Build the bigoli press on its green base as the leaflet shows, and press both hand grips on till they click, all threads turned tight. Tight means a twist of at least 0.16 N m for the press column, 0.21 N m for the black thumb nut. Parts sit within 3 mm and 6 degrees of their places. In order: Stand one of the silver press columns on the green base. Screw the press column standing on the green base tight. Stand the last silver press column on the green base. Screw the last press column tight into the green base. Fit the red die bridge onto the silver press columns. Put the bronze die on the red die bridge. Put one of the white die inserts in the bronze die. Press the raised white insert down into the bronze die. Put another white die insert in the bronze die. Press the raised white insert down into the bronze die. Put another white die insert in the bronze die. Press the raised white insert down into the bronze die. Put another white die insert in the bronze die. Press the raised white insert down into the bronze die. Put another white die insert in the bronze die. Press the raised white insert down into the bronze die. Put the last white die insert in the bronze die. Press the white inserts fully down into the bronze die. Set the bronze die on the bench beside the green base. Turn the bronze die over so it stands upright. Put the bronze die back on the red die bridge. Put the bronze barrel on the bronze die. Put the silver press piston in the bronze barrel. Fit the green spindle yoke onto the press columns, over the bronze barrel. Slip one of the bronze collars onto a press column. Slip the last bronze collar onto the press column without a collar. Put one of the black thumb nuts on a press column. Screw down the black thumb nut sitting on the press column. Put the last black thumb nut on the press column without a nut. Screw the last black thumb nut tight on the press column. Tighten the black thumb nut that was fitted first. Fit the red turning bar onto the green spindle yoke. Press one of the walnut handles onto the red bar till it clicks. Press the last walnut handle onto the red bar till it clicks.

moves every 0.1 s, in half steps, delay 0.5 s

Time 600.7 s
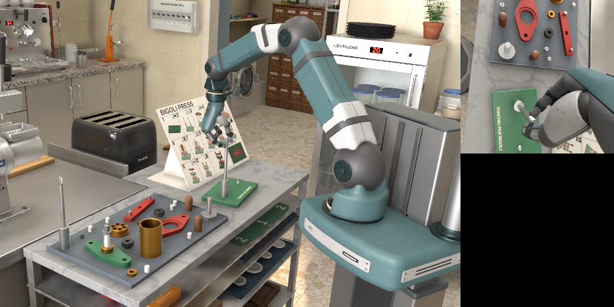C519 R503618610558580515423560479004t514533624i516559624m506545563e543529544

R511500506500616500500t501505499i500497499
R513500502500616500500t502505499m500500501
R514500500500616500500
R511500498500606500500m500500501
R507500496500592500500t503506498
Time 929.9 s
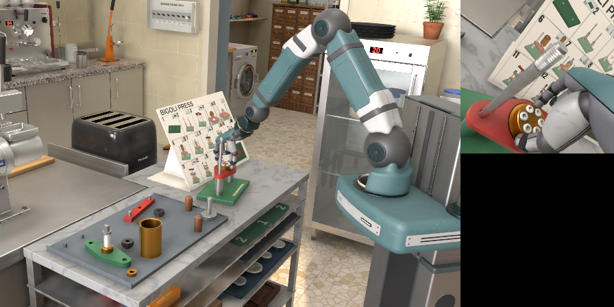C519 R504643629502600502426500568028t516517624i516575625m506546563e567523571

R500500500t500512498i501488498
Rt500504500i500496500
Rt500499500i500501500
Rt500497500i500503500
Rt500495500i500505500
Rt500493500i500508500m500499505
Rt499495500i500506500m500498507
Rt499498500i500503500m500498507
Rm500500506
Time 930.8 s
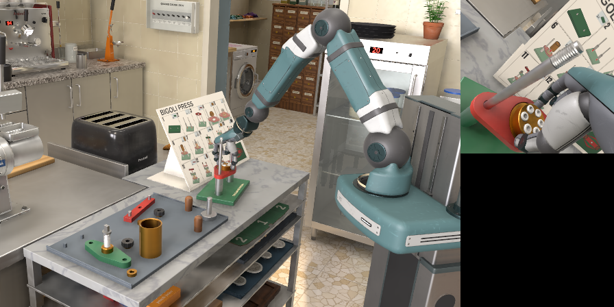C519 R504643629506599509419500559030t516516624i515576626m506546563e567523570

Rm500500504
Rm500500503
hold
Rm500500501
R500498500
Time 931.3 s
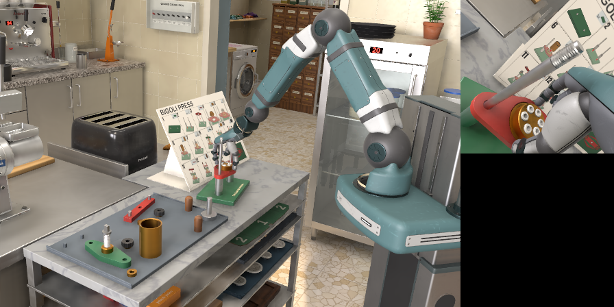C519 R504643629506599509419500559039t515509624i515584625m506543569e567523570

R500482500
R500462500
R502438499
R500418497
R494408489500498500500
R489412476500496500500t500496500i500504500
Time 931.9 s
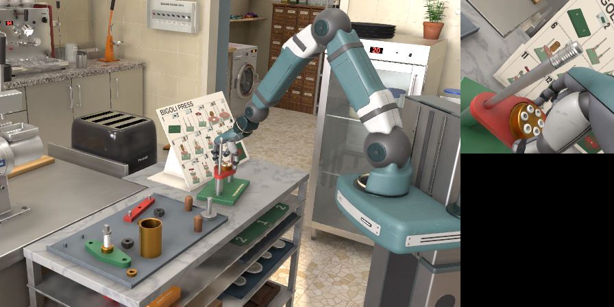C519 R504642629506599509419500559039t515510624i515584625m506543574e567523570

R480432453498492501500
R471460430497488500500
R463490416497484500500
R458508409498482501500
R458520406497482502500
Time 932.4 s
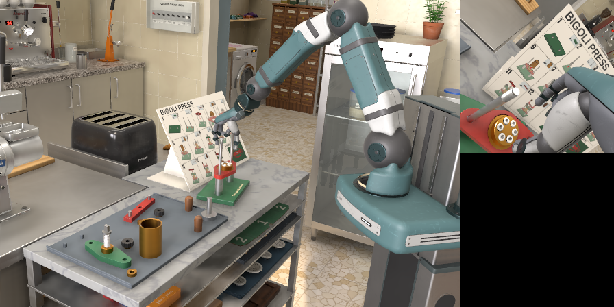C519 R503622627506599509419499558039t515510624i515584626m506543574e575516562

R460522405496482501500
R459522404496482501500
R458520402497482502500
R458522402497482502500
R459520404496482501500
